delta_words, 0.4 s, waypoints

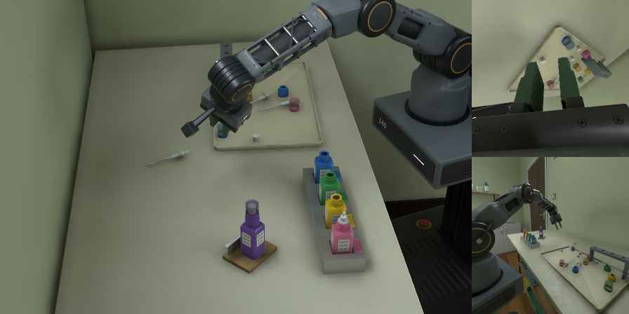R -55 930 1419, -13 86 50, -77 -40 49, 21. Base. Camera 1082, -2 58 81, 100 3 0

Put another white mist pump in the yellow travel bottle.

R left 59 down 47 away 65 tipnear 19 cw 19 B500500500
